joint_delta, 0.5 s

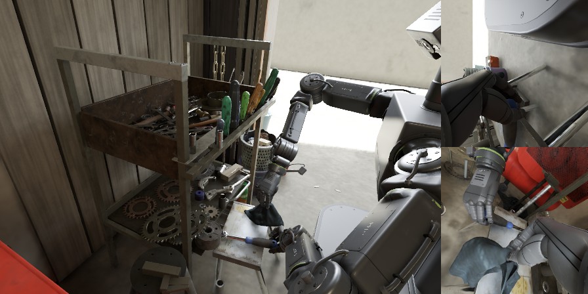R joints 94 21 -125 111 56 -23 35, 397 42 328, 0 0 -100, 23 97 -1, 0, tips 13 34 105, 18 44 106, 4 42 105, -11 38 102, -24 40 92. L joints 56 64 -112 128 3 -25 -4, 332 143 248, 58 0 -82, 16 98 12, 11, tips 13 -27 105, 17 -50 106, 3 -50 106, -11 -55 103, -24 -55 93. Torso joints 205. Camera 256 725 921, 39 -79 -48, -89 -46 4

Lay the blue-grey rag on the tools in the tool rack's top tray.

R513550576578495394566500t501520492i499487495m500495498r500500500l500500500 L500500500501500500500570t500538498i500461499m500461499r500464499l500468493
